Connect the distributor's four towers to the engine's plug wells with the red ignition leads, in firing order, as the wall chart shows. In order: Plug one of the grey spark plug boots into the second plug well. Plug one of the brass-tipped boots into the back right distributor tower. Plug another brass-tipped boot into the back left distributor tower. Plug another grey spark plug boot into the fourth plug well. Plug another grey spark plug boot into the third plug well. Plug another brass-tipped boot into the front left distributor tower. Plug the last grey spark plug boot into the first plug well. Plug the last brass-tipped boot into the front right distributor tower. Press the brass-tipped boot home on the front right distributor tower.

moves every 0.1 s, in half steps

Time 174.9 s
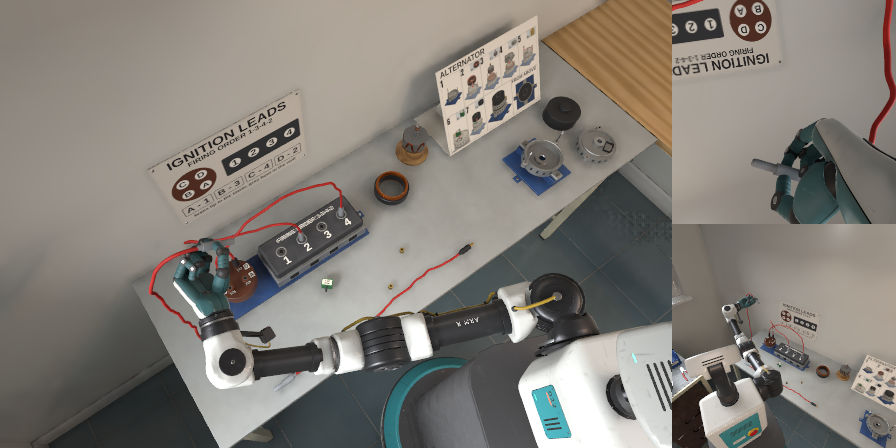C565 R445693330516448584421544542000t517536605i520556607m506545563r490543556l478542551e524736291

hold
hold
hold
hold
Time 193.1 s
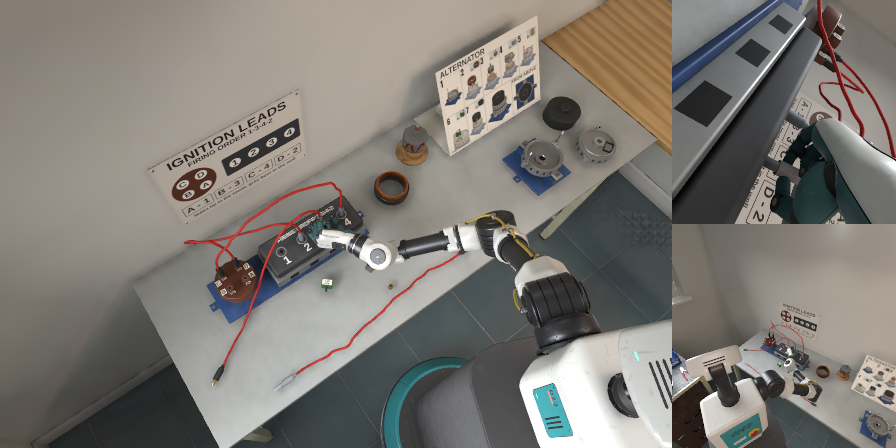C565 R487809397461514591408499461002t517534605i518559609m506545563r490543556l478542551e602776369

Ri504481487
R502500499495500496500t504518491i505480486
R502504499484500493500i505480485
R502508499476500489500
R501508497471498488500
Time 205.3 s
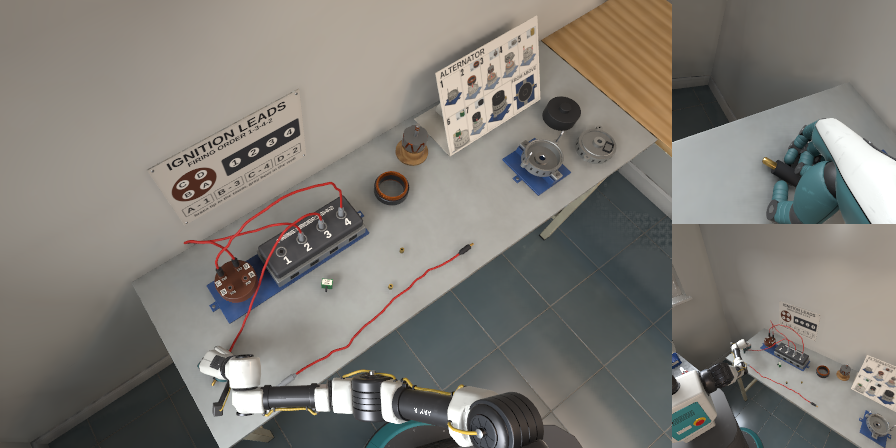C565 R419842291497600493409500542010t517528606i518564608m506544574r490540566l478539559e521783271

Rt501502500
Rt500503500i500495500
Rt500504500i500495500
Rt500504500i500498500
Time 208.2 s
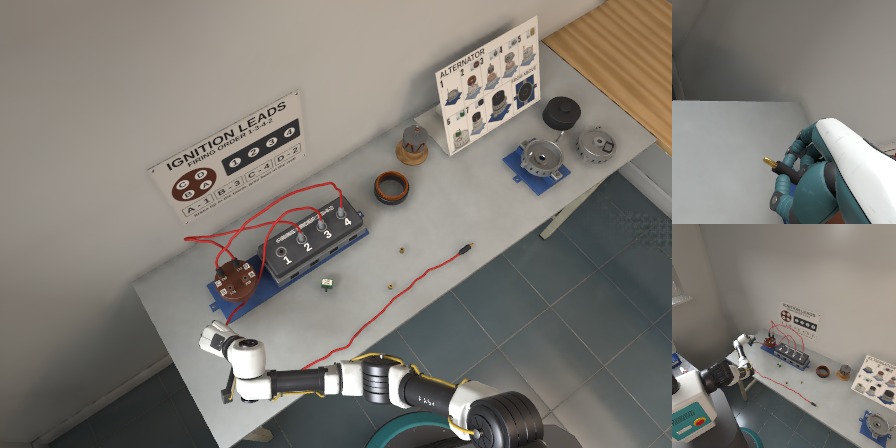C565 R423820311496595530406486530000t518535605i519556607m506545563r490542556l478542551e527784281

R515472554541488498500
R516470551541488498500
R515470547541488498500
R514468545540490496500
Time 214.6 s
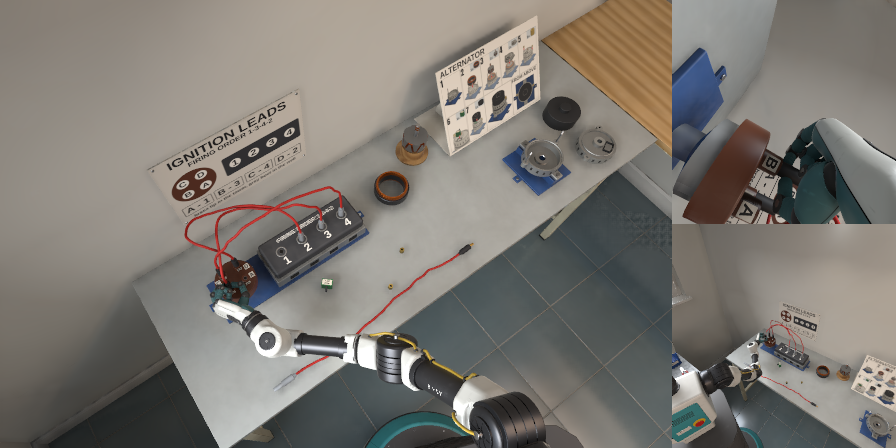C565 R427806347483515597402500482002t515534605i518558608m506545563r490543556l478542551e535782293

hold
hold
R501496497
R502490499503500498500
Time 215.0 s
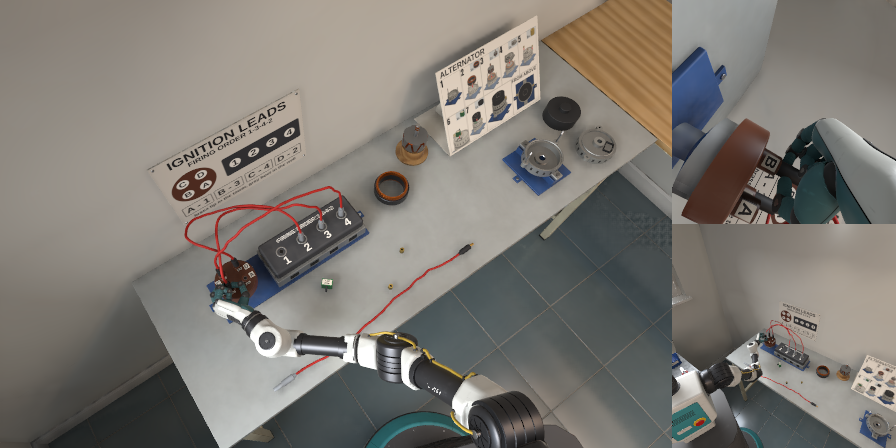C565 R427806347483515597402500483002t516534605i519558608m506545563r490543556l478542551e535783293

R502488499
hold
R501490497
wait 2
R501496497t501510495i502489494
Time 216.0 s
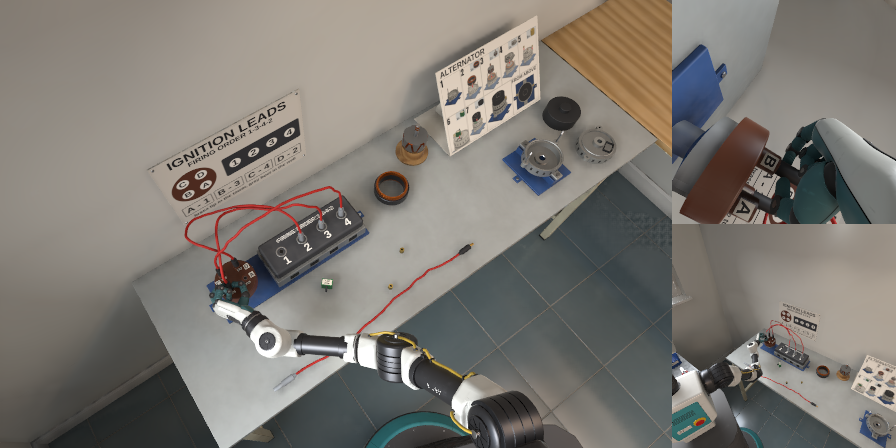C565 R427806347483513598402501482006t516532606i519561608m506545563r490543556l478542551e536783293

R503496493t500489500i498512499m500499507r500500504l501497503
R505492485t501494500i499508500m500498507r500499504l500499504
R508488476t501500500i499502500m500499507r500497504l501499503
R508482464m500500505r500497504l501500506
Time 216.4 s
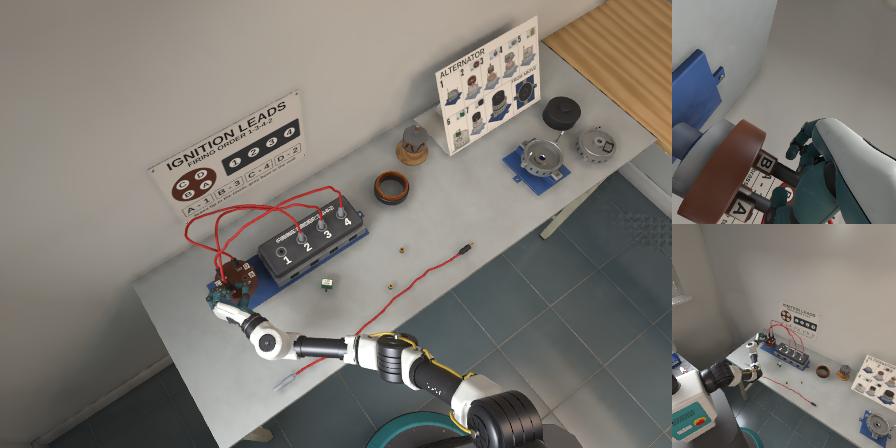C565 R427805345483513598402501482020t517522606i517571608m506543571r490542560l478540554e537783293

R509480459i500499500r500499504
R509486469r500501503
Rr500500502
Rr500500502
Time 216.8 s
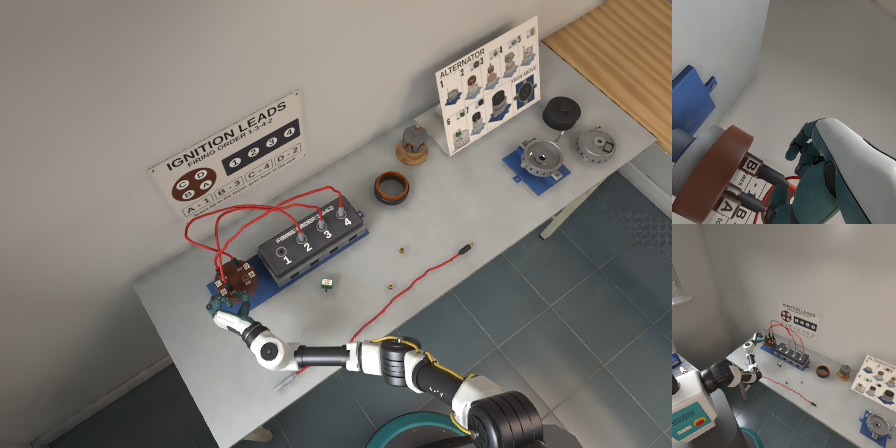C565 R428803340483514598402501482018t517524606i517571608m506544574r490540565l479539559e539785291

hold
hold
R509482477492504505500
R519472459484508512500
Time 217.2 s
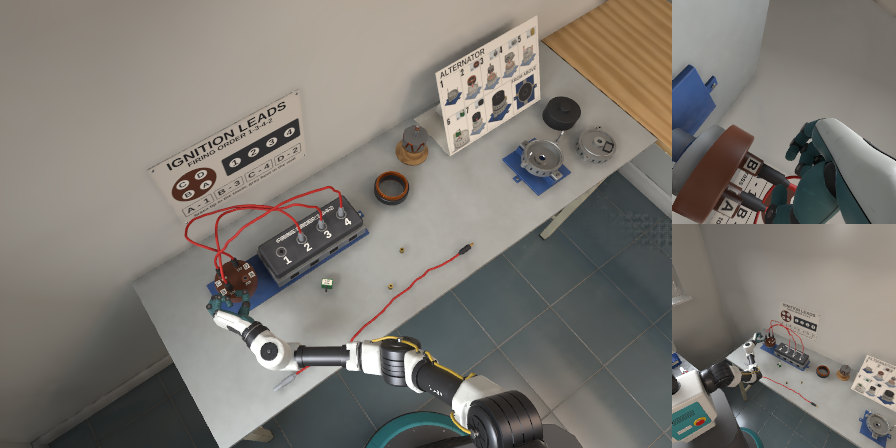C565 R429802339484515598401500483018t517524606i517571608m506544574r490540566l479539559e539786291

R528476454473510517500
R531488464470512519500
R532496473465514520500
R531502478465514520500
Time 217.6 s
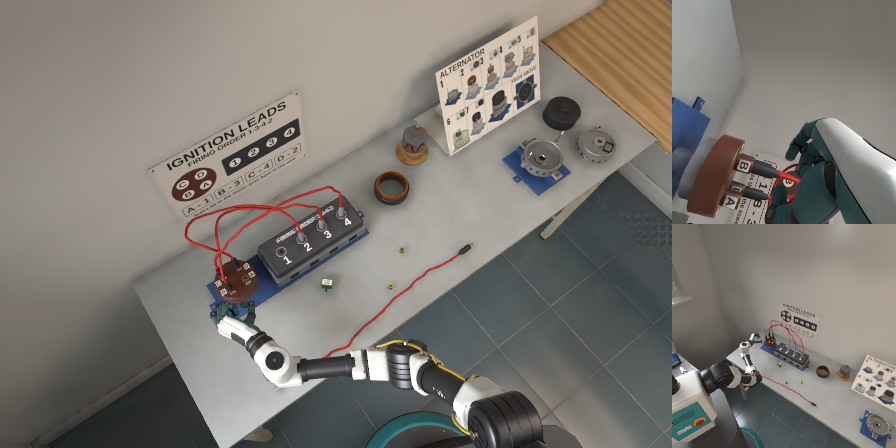C565 R434800331488532594401485492018t517524606i517571608m506544574r490540566l479540559e543788290

R530504481465514520500
R530508484465514520500
R529508482464514518500
R530510481464516518500
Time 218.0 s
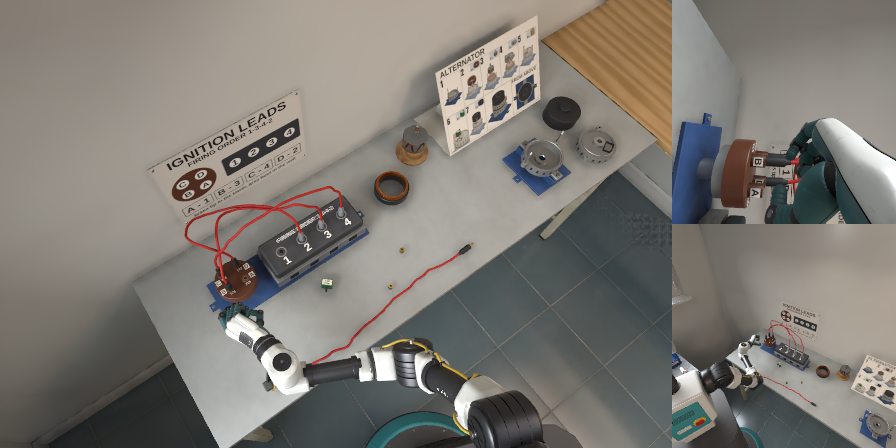C565 R440803328490552585404472506018t517524606i517571608m506544574r490540566l479540559e547789292

R530510476464516518500
R530512476465516515500
R529512475465516515500
R531512474464516514500
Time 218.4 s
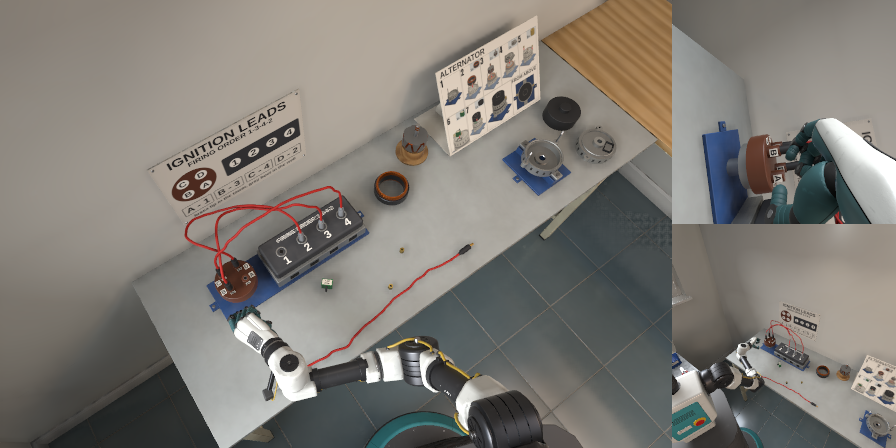C565 R446807323492571570410465524018t517524606i517571608m506544574r490540566l479540559e551790293

R533514470464518514500
R533512470464518511500
R535514466464518511500
R535512466464518511500
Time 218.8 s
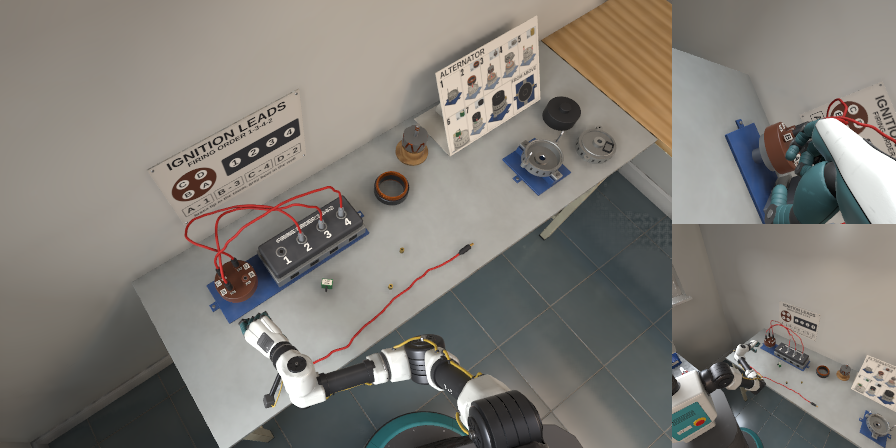C565 R452810317492585552416466543018t517524606i517571608m506544574r490540566l479540559e555790294

R538514462463518509500
R538512462462520507500
R540512458463520505500
R542512457463520505500
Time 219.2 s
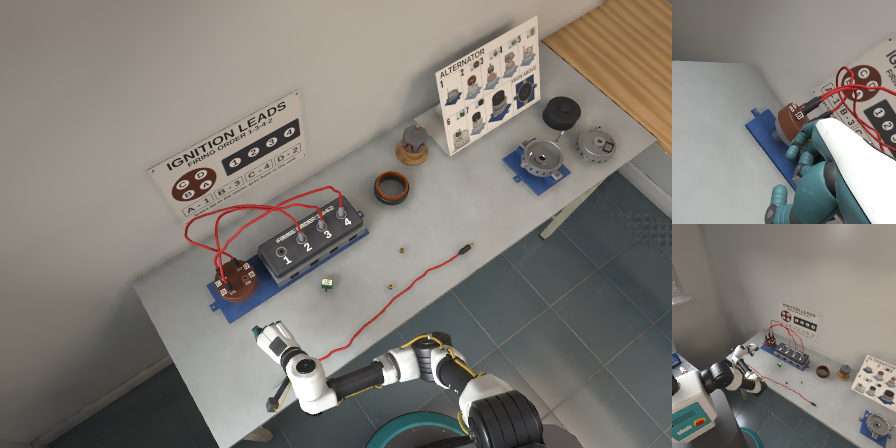C565 R459814308492595530425474561018t517524606i517571608m506544574r490540566l479540559e559790295

R544514453463520502500
R545516451465522501500
R543524449466522498500
R537532450468520499500
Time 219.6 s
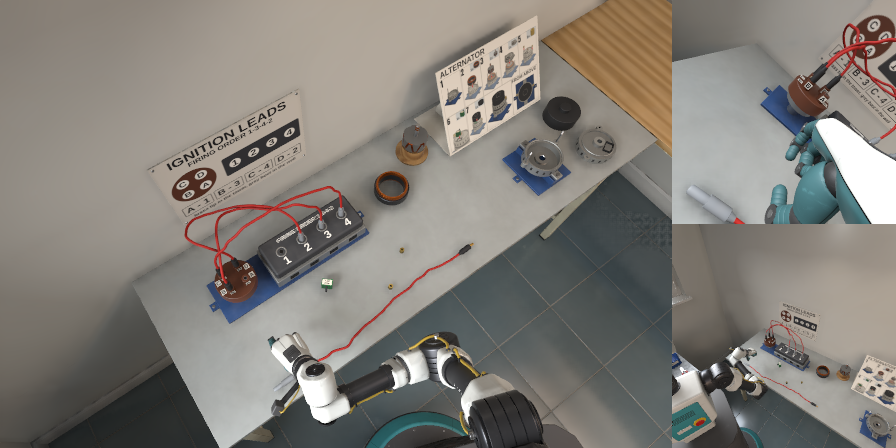C565 R468818299493599508436490576018t517524606i517571608m506544574r490540566l479540559e564791295

R524542456475514497500
R511544465485510498500
R502530480
R499512491
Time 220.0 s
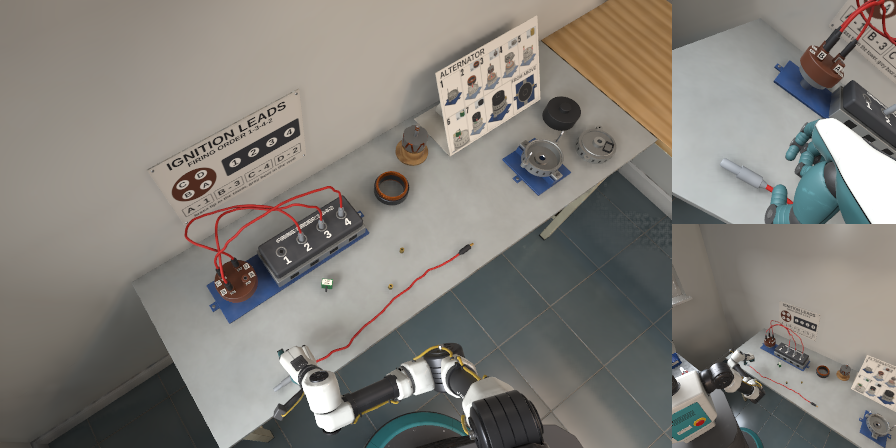C565 R471826291494600496442500581018t517524606i517571608m506544574r490540566l479540559e566795289

R499498498500500500500
hold
hold
R490514492500498500500
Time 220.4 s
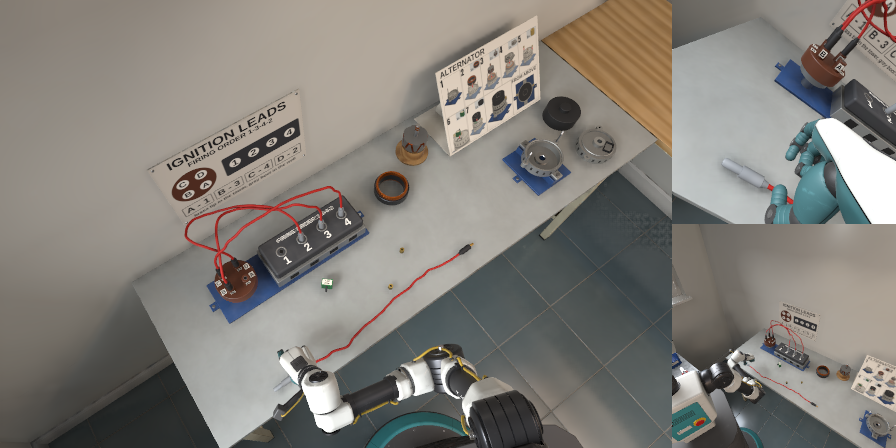C565 R471826291494600496442500581018t517524606i517571608m506544574r490540566l479540559e566795289

R481530486
R477544482500496500500
R478548481
R484546486
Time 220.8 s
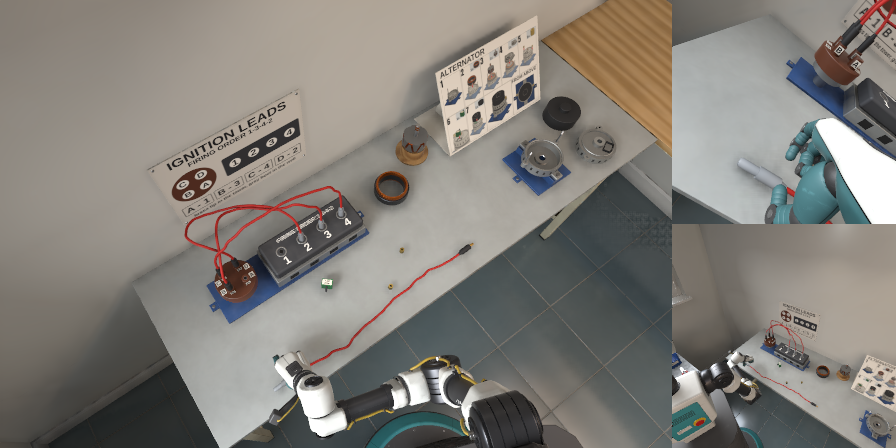C565 R467834289495600496440500580018t517524606i517571608m506544574r490540566l479540559e564797282

R492540491
R498530497
R499522498
hold
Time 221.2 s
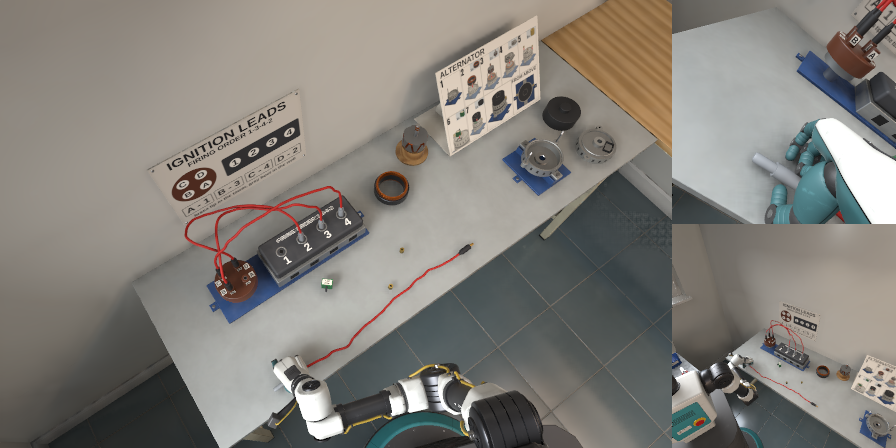C565 R466841288495600495440500580018t517524606i517571608m506544574r490540566l479540559e564798278

R501502497
hold
hold
hold
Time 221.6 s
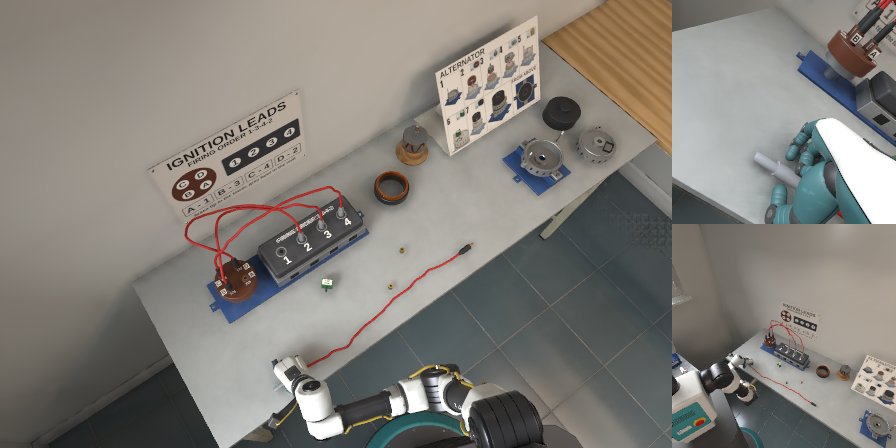C565 R466842288494600496440500580018t517524606i517570608m506544574r490540566l479540559e564799278

hold
hold
R499500498
Ri499499500m500500501
hold
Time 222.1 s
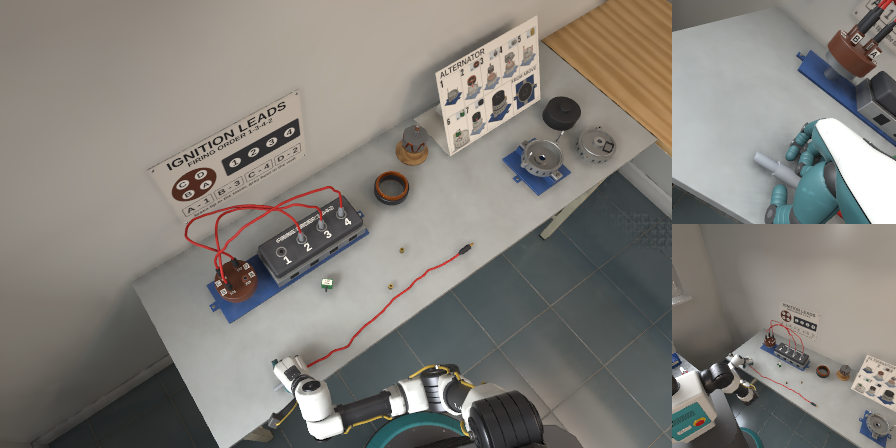C565 R466842288494600496440500580018t517524606i517570607m506544574r490540566l479540559e564799278

hold
Rt500505500i500495500
hold
hold
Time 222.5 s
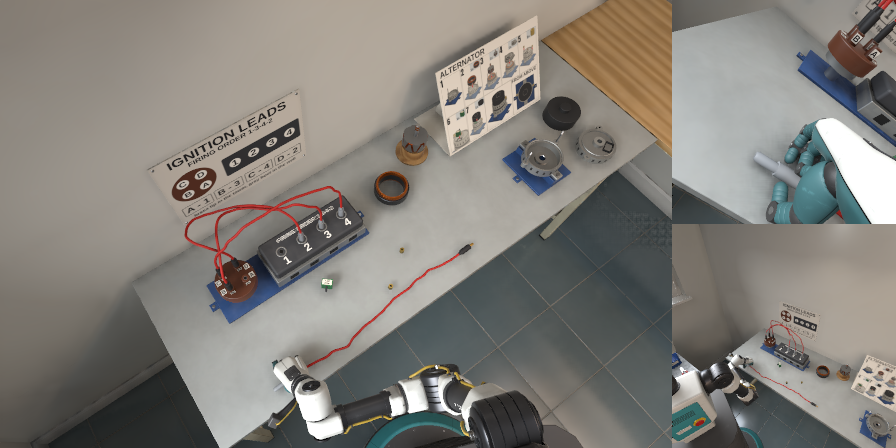C565 R466842288494600496440500580012t517528606i517566607m507544574r490540566l479540559e564799278

Ri501495500
hold
Rt500502500i500496500
Rt500503500i500496500
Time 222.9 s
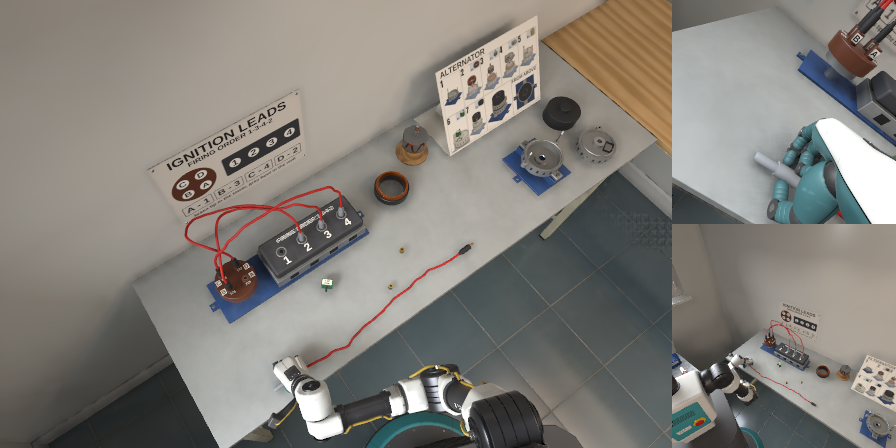C565 R466842288494600495440500580008t517529606i518561607m507544574r490540566l479540559e564799278

Rt500499500i500496500
Ri500496500
Rt501500500i500501500
Rt501508497i501495497m500500499r500500499l500500499
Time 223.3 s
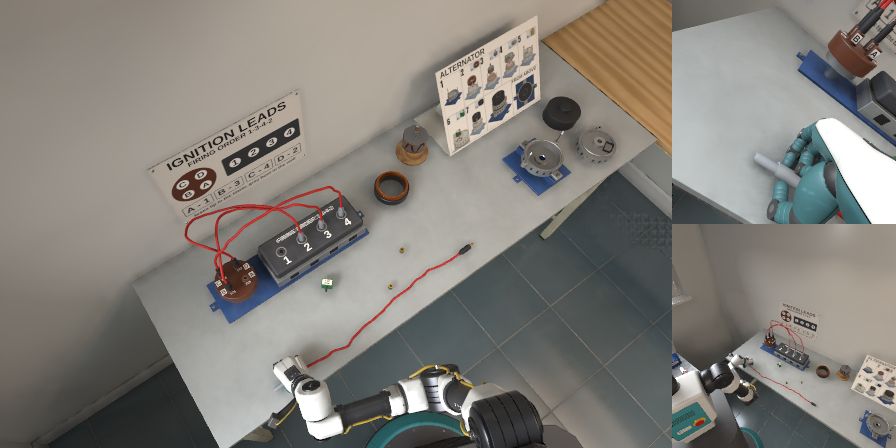C565 R466842288494600495440500580007t517529606i518559607m507544574r490540566l479540559e564799278

R501500497t502515494i502489494m500500497r500500497l500500497
Rt502519491i503484490
Ri503486492m500500497r500500497
Rt502517492i503485492m500500497r500500497l501501498
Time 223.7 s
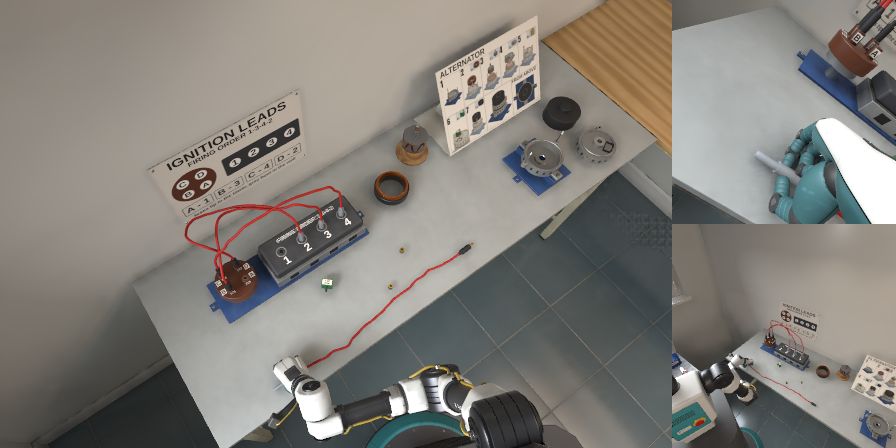C565 R466842288495600495440500580001t518534605i519556606m507544571r490540563l479540556e564799278

Rt502517492m500500497l501501498
Rm500500497r500500497l501501498
Ri503485491m500500497r500501497l500500498
hold
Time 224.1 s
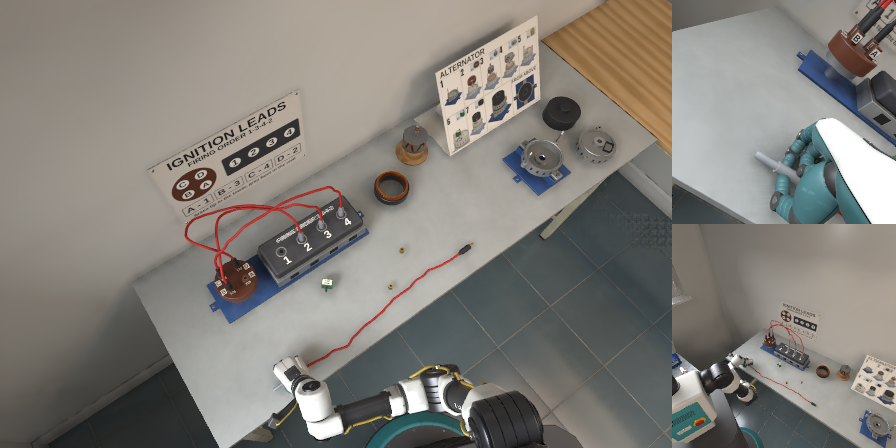C565 R466842288494600496440500580000t518535605i519556606m507544567r490541559l479541554e564799278

R499496498m500500497r500501497l500500498
R499486498
R499472498502500499500m500500497r500501498l500501498
R508458502505500497500
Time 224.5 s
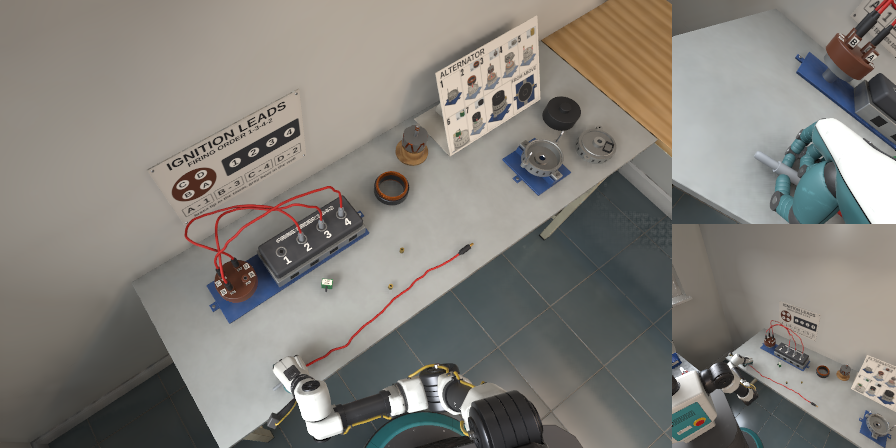C565 R466839288495600496440500580000t518535605i519556607m507544564r490542557l478541552e564798278

R524452508509500492500
R546460516515500486500m500501499r499501499
R564472523519500481500
R582488529524500478500
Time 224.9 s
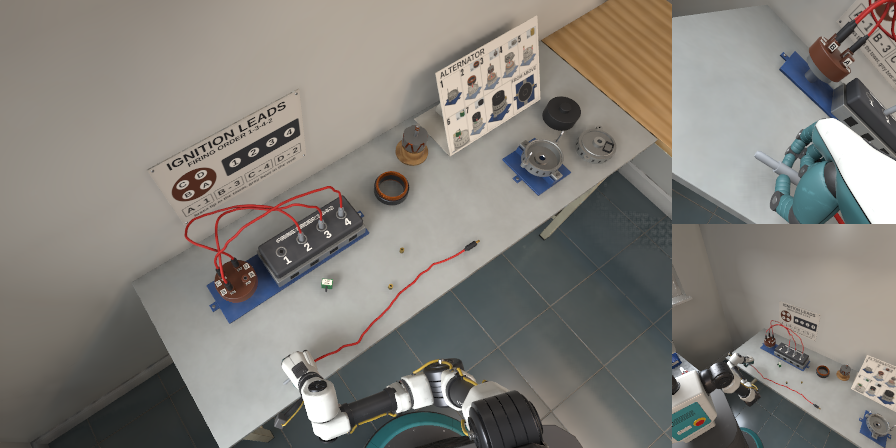C565 R476832292504600506440498580000t518535605i519556607m507545562r490542556l478542551e566798281

R591496535526500477500
R597502538526500474500
R599504537526500474500
R599504537527500471500
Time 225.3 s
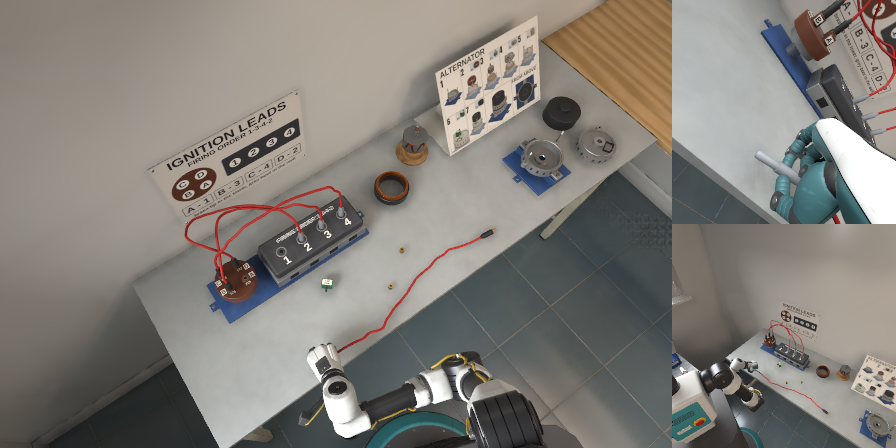C565 R495833300520595523439494579000t518535605i519556607m507545562r489542556l478542551e577796285

R599502537527500471500
R593498538527498471500
R589496541527498471500
R577492544527496471500
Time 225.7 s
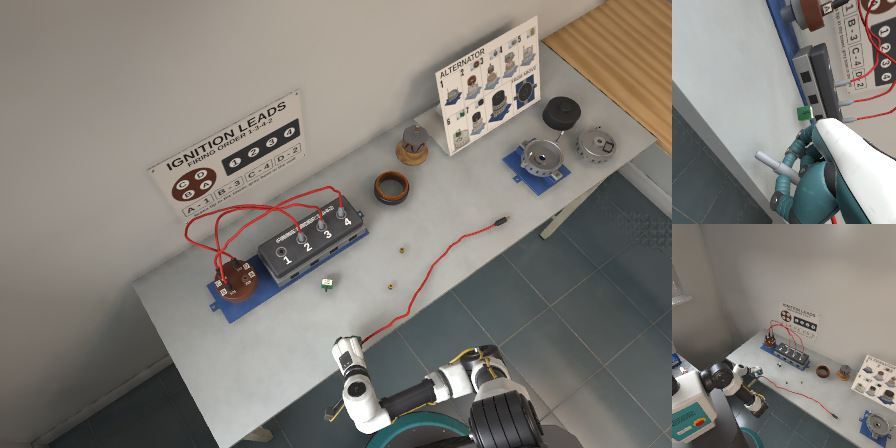C565 R514833309537584539437492577000t518535605i519556607m507545562r489542556l478542551e589793288

R564490545526496470500
R547488548524494471500
R532486551523494469500
R515484550520494471500
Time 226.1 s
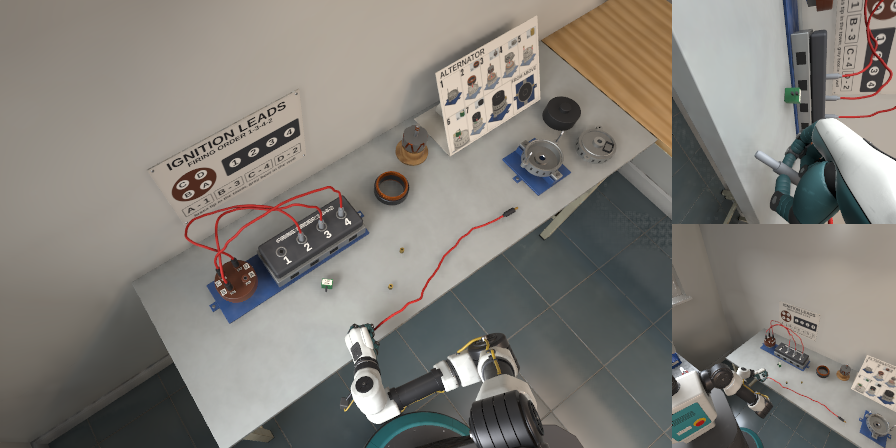C565 R524830319551568553432493573000t518535605i519556607m507545562r489542556l478542551e593789294

R502486548516494473500
R491486546514494477500
R487488539512494481500
R489490524
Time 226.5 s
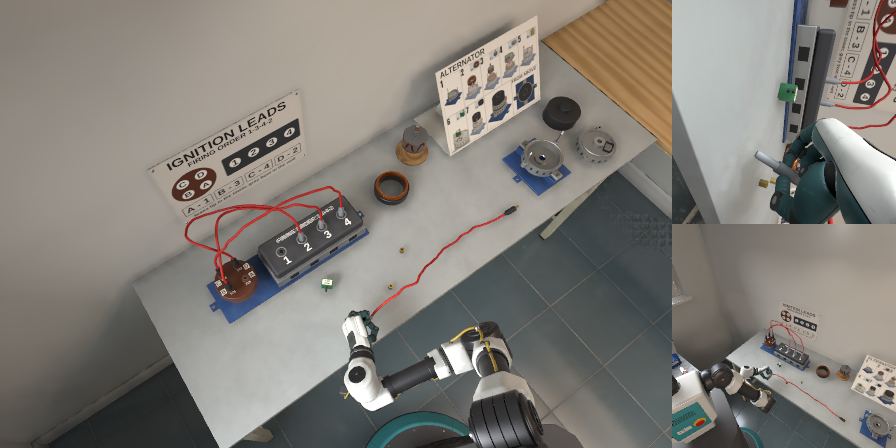C565 R523827328557555560429498570000t518535605i519556607m507545562r489542556l478542551e589787300

hold
hold
hold
hold
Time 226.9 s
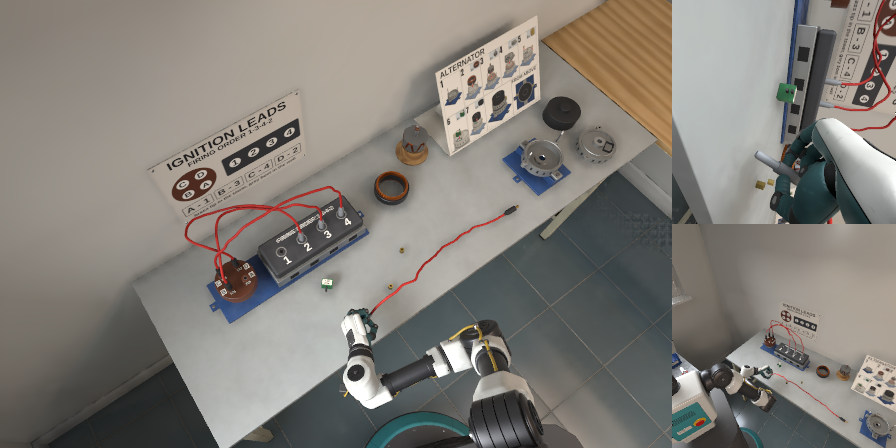C565 R522827329557555561428498570000t518535605i519556607m507545562r489542556l478542551e588786301

hold
hold
R496498498
hold
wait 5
